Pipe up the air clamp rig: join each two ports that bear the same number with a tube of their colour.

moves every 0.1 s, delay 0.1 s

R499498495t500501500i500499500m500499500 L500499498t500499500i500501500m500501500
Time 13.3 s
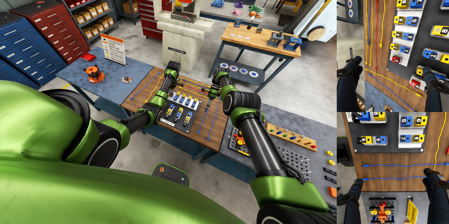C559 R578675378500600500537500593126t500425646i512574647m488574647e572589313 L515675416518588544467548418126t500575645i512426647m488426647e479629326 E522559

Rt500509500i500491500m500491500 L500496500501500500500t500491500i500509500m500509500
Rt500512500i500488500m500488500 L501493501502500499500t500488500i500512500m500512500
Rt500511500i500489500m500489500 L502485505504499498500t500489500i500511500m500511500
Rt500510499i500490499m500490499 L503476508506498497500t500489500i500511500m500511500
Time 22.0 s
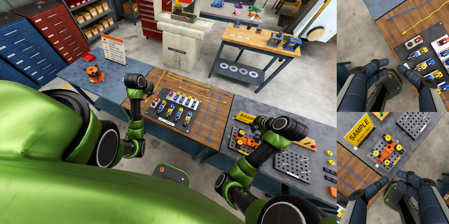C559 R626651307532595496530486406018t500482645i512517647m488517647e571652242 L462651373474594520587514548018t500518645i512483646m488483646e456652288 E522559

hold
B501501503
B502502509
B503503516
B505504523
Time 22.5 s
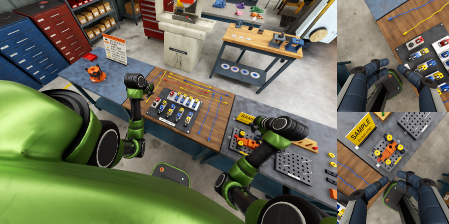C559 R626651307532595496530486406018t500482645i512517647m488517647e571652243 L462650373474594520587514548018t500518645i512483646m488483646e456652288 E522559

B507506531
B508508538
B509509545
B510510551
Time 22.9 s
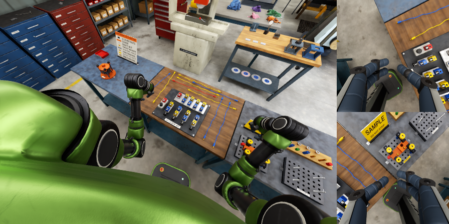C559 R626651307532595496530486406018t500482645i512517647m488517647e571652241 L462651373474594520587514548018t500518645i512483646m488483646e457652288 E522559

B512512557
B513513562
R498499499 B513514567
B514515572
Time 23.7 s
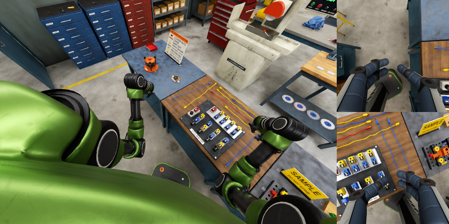C559 R626651307532595496530486406018t500482645i512517647m488517647e571652242 L462651373474594520587514548018t500518645i512483646m488483646e456652288 E522559

B517518585
B517518586
B517518587
B517518586
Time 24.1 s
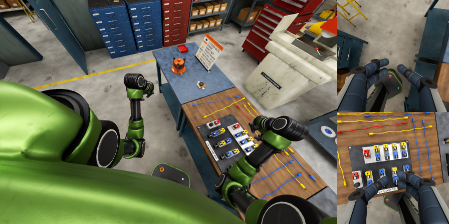C559 R626651307532595496530486406018t500482645i512517647m488517647e572652238 L462651372474595520587514548018t500518645i512483646m488483646e458652287 E522559

B517518585
B516517583
B516517580
B515516577
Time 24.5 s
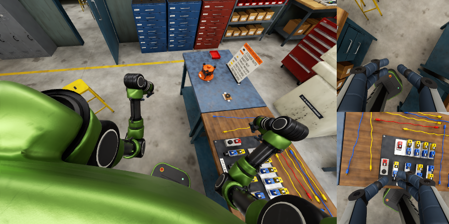C559 R626651307532595496530486406018t500482645i512517647m488517647e571652242 L462651372474595520587514548018t500518645i512483646m488483646e456652287 E522559

B515516574
B514514570
B513513565
B512512559
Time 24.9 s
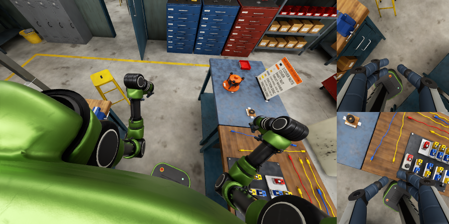C559 R626651307532595496530486406018t500482645i512517647m488517647e572652239 L462651372474595520587514548018t500518645i512483646m488483646e458652287 E522559

B511511553
B510510548
B508509542
B507507534
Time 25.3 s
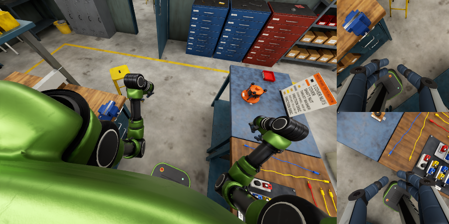C559 R626651307532595496530486406018t500482645i512517647m488517647e571652240 L462651372474595520587514548018t500518645i512483646m488483646e458652287 E522559

B506505527
B504504520
B502502512
B501501505
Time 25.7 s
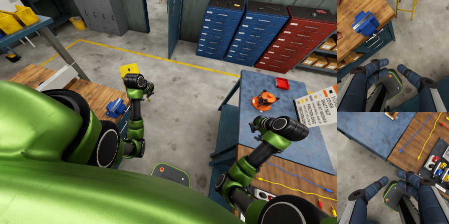C559 R626651307532595496530486406018t500482645i512517647m488517647e571652241 L462651372474595520587514548018t500518645i512483646m488483646e457652287 E522559

B502500501
B504500500
B506500500
B509500500
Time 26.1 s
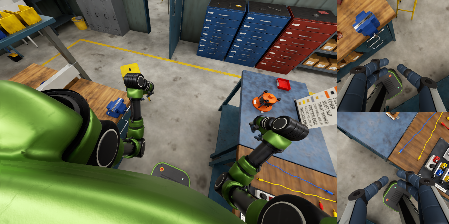C559 R626651307532595496530486406018t500482645i512517647m488517647e571652242 L462650373474594520587513548018t500518645i512483646m488483646e456652288 E522559

B511500500
B514500500
B516500500
B519500500
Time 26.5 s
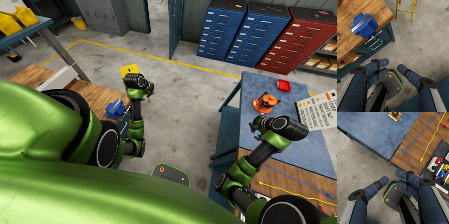C559 R626651307532595496530486406018t500482645i512517647m488517647e571652242 L462651373474594520587514548018t500518645i512483646m488483646e456652287 E522559

B521500500
B523500500
B525500500
B528500500
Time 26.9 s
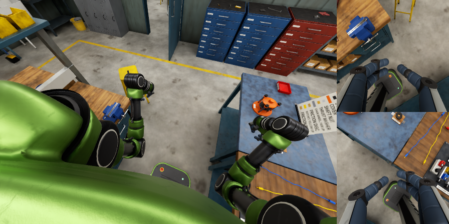C559 R626651307532595496530486406018t500482645i512517647m488517647e571652241 L462651373474594520587514548018t500518645i512483646m488483646e456652287 E522559

B531500500
B533500500
B535500500
B537500500
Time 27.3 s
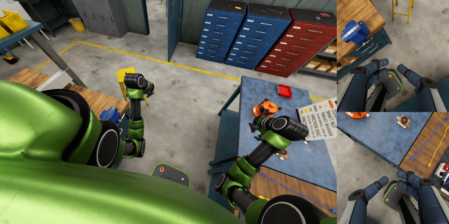C559 R626651307532595496530486406018t500482645i512517647m488517647e570652241 L462651373474594520587514548018t500518645i512483646m488483646e456652286 E522559

B539500500
B541500500
B543500500
B545500500
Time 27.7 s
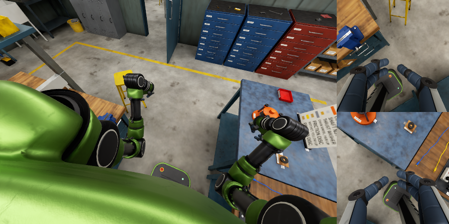C559 R626651307532595496530486406018t500482645i512517647m488517647e571652242 L462651373474594520587514548018t500518645i512483646m488483646e456652288 E522559

B547500500
B548500500
B550500500
B552500500
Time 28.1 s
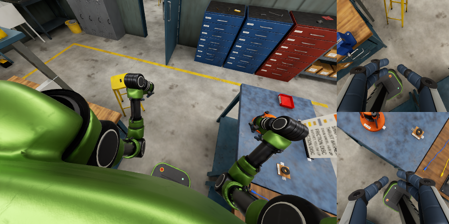C559 R626651307532595496530486406018t500482645i512517647m488517647e570652240 L462651373474594520587514548018t500518645i512483646m488483646e455652285 E522559

B553500500
B554500500
B556500501
B558500501
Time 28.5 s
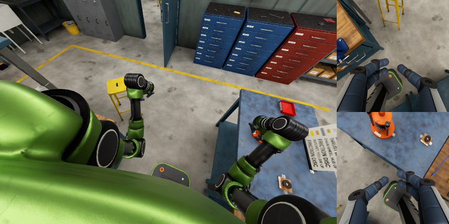C559 R626651307532595496530486406018t500482645i512517647m488517647e570652239 L462651373474594520587514548018t500518645i512483646m488483646e455652285 E522559

B559500500
B560500500
B561500500
B562500500
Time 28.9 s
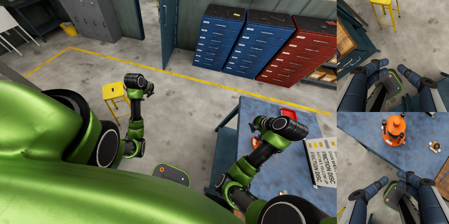C559 R626651307532595496530486406018t500482645i512517647m488517647e570652239 L462651373474594520587514548018t500518645i512483646m488483646e455652285 E522559

B562500500
B563500500
B564500500
B565500500
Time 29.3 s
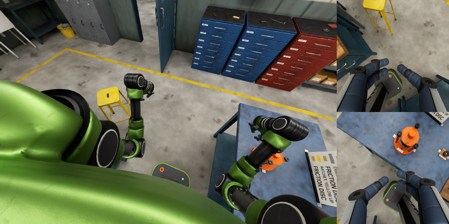C559 R626651307532595496530486406018t500482645i512517647m488517647e570652239 L462651373474594520587514548018t500518645i512483646m488483646e455652285 E522559

B565500500
B565500500
B565500501
B565500501
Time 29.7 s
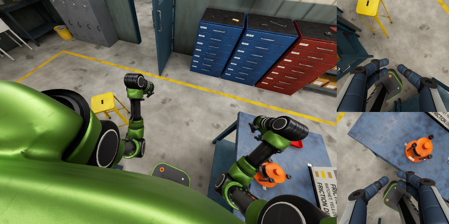C559 R626651307532595496530486406018t500482645i512517647m488517647e570652239 L462651373474594520587514548018t500518645i512483646m488483646e455652284 E522559

B566500500
B566500500
B566500500
B565500500
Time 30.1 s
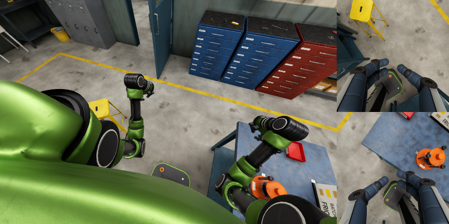C559 R626651307532595496530486406018t500482645i512517647m488517647e570652239 L462651373474594520587514548018t500518645i512483646m488483646e455652285 E522559

B565500500
B564500500
B564500500
B563500500
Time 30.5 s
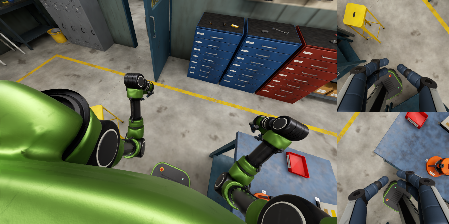C559 R626651307532595496530486406018t500482645i512517647m488517647e570652239 L462651373474594520587514548018t500518645i512483646m488483646e455652284 E522559

B563500500
B562500500
B561500501
B560500501
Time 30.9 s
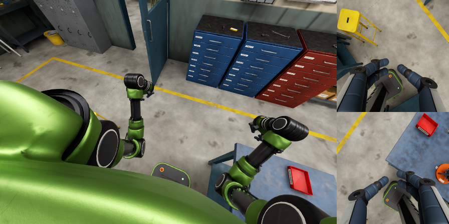C559 R626651307532595496530486406018t500482645i512517647m488517647e571652242 L462651373474594520587514548018t500518645i512483646m488483646e456652288 E522559

B559500500
B558500500
B556500500
B555500500
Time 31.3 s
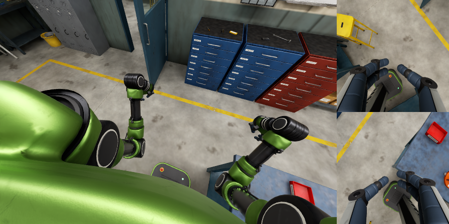C559 R626651307532595496530486406018t500482645i512517647m488517647e570652239 L462651373474594520587514548018t500518645i512483646m488483646e455652285 E522559

B553500500
B552500500
B550500500
B549500500
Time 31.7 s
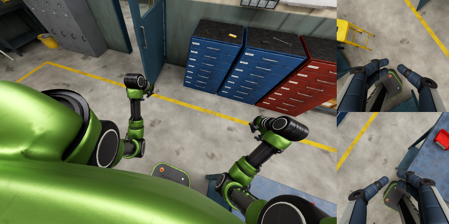C559 R626651307532595496530486406018t500482645i512517647m488517647e571652242 L462651372474594520587514548018t500518645i512483646m488483646e456652287 E522559

B547500500
B546500500
B543500500
B541500500
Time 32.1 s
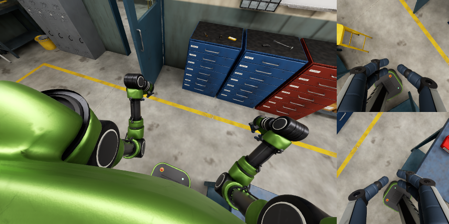C559 R626651307532595496530486406018t500482645i512517647m488517647e570652240 L462651373474594520587514548018t500518645i512483646m488483646e455652285 E522559

B539500500
B538500501
B535500501
B533500500
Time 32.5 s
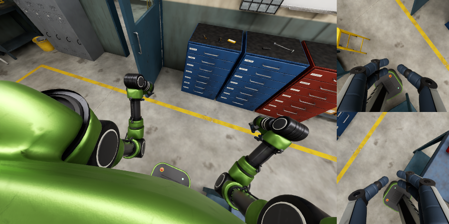C559 R626651307532595496530486406018t500482645i512517647m488517647e570652240 L462651372474594520587514548018t500518645i512483646m488483646e456652286 E522559

B531500499
B529500500
B526500500
B523500500
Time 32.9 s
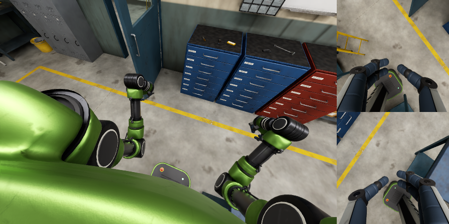C559 R626651307532595496530486406018t500482645i512517647m488517647e571652242 L462651372474594520587514548018t500518645i512483646m488483646e456652287 E522559

B521500500
B519500500
B517500500
B514500500
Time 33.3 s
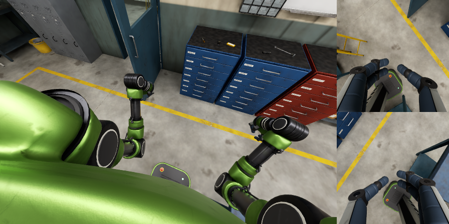C559 R626651307532595496530486406018t500482645i512517647m488517647e571652241 L462651372474594520587514548018t500518645i512483646m488483646e456652287 E522559

B511500500
B509500500
B507500500
hold
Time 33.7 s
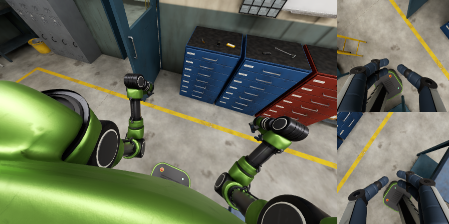C559 R626651307532595496530486406018t500482645i512517647m488517647e571652241 L462651372474594520587514548018t500518645i512483646m488483646e456652287 E522559

B501500500
B502500499
B505500497
B507500495
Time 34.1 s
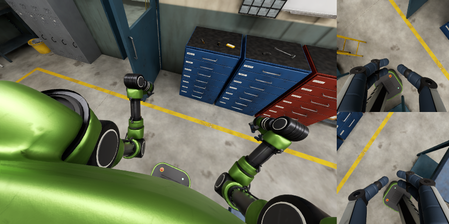C559 R626651307532595496530486406018t500482645i512517647m488517647e571652242 L462650373474594520587513548018t500518645i512483646m488483646e456652288 E522559

B510500493
B513500490
B517500488
B519500486
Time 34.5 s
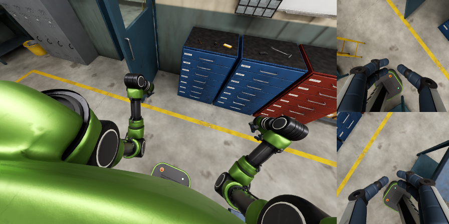C559 R626651307532595496530486406018t500482645i512517647m488517647e571652242 L462651373474595520587514548018t500518645i512483646m488483646e456652287 E522559

B522500484
B524500482
B527499480
B529499478
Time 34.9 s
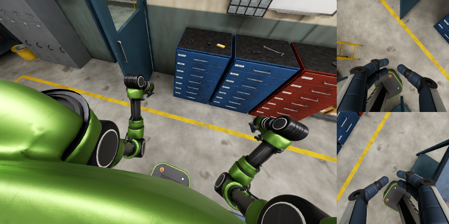C559 R626651307532595496530486406018t500482645i512517647m488517647e571652242 L462651373474594520587514548018t500518645i512483646m488483646e456652287 E522559

B532499476
B535499474
B538499473
B540499471
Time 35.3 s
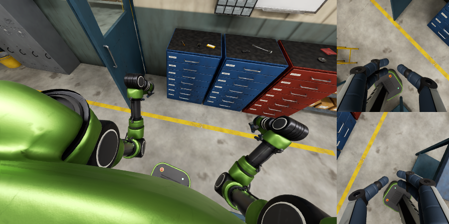C559 R626651307532595496530486406018t500482645i512517647m488517647e570652241 L462651373474594520587514548018t500518645i512483646m488483646e455652286 E522559

B542499469
B544499467
B546499466
B548498464
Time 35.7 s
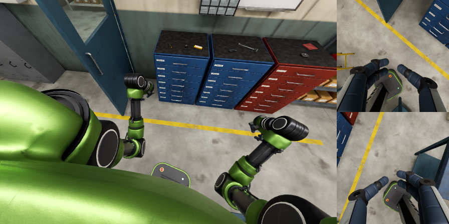C559 R626651307532595496530486406018t500482645i512517647m488517647e570652241 L462651373474595520587514548018t500518645i512483646m488483646e455652285 E522559

B550498463
B552498462
B554498461
B556498459
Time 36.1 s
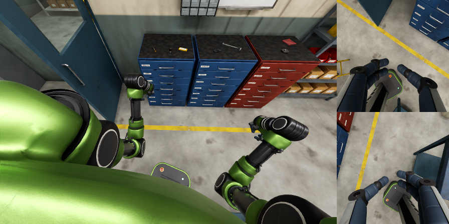C559 R626651307532595496530486406018t500482645i512517647m488517647e570652241 L462651373474595520587514548018t500518645i512483646m488483646e455652285 E522559

B557498458
B558498457
B559498456
B561498455
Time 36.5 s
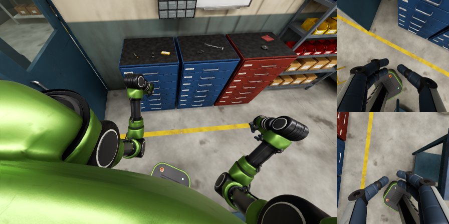C559 R626651307532595496530486406018t500482645i512517647m488517647e570652240 L462651373474595520587514548018t500518645i512483646m488483646e455652284 E522559

B562497454
B562497454
B563497453
B564497453
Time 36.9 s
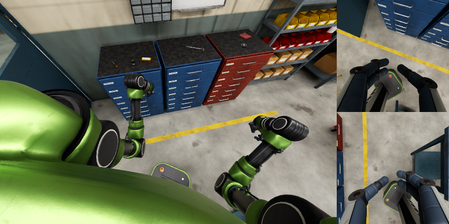C559 R626651307532595496530486406018t500482645i512517647m488517647e570652240 L462651373474595520587514548018t500518645i512483646m488483646e455652284 E522559

B565497452
B564497452
B565497452
B565497452
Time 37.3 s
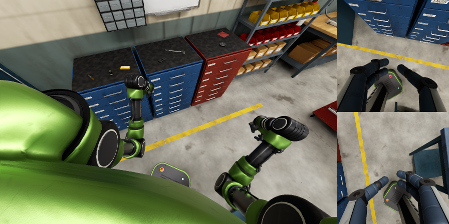C559 R626651307532595496530486406018t500482645i512517647m488517647e570652240 L462651373474595520587514548018t500518645i512483646m488483646e454652284 E522559

B565498452
B564497452
B565497452
B564497453
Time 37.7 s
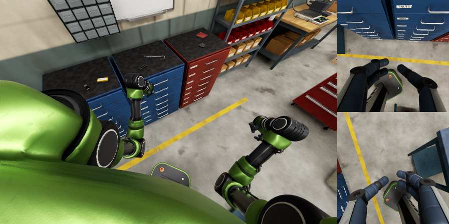C559 R626651307532595496530486406018t500482645i512517647m488517647e570652240 L462651373474595520587514548018t500518645i512483646m488483646e454652283 E522559

B564498453
B563497454
B562497454
B561497455
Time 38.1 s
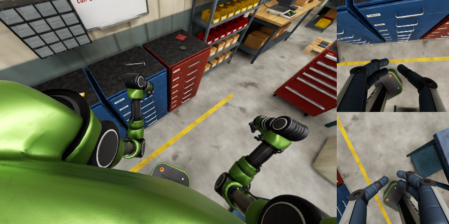C559 R626651307532595496530486406018t500482645i512517647m488517647e571652242 L462651373474595520587514548018t500518645i512483646m488483646e457652288 E522559

B560498455
B559498457
B557498458
B556498459
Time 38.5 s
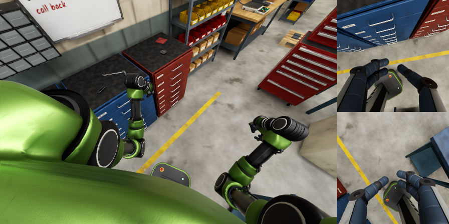C559 R626651307532595496530486406018t500482645i512517647m488517647e570652240 L462651372474595520587514548018t500518645i512483646m488483646e454652284 E522559

B554498459
B553498461
B551498462
B549498464
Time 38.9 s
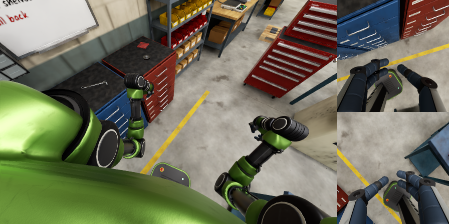C559 R626651307532595496530486406018t500482645i512517647m488517647e570652240 L462651372474595520587514548018t500518645i512483646m488483646e455652284 E522559

B547498465
B545499467
B543499468
B541499470
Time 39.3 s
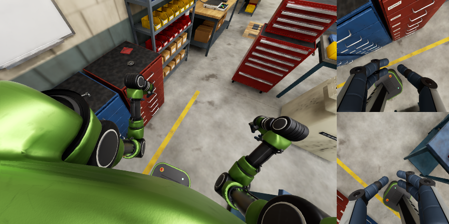C559 R626651307532595496530486406018t500482645i512517647m488517647e570652240 L462651372474594520587514548018t500518645i512483646m488483646e455652285 E522559

B539499471
B536499473
B533499475
B531499478
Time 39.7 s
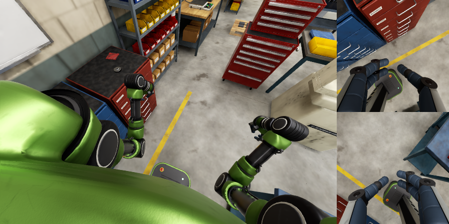C559 R626651307532595496530486406018t500482645i512517647m488517647e570652240 L462651372474595520587514548018t500518645i512483646m488483646e455652285 E522559

B528500479
B525500481
B523500483
B520499485
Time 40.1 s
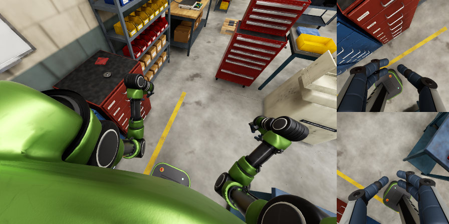C559 R626651307532595496530486406018t500482645i512517647m488517647e570652241 L462651372474594520587514548018t500518645i512483646m488483646e455652286 E522559

B517500487
B514500490
B512500492
B509500494
